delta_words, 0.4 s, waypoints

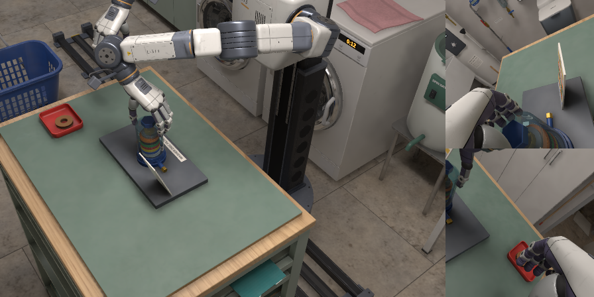R -287 909 1332, 0 100 0, -56 0 -83, 66, tips 15 6 124, 21 87 125, 4 88 126, -12 88 122, -28 90 109. L -173 963 1070, 0 100 0, -89 0 46, 70, tips 15 -6 125, 21 -90 126, 4 -90 125, -13 -88 122, -28 -89 109. Base. Camera 2024, 2 70 72, 100 -3 0

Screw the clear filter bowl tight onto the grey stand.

R near 1 close 1t500500500i500500500m499500500r500500500l501500500 L right 1 cw 43 close 17t501484499i500508500m500505500r500502500l500501500 B500499500
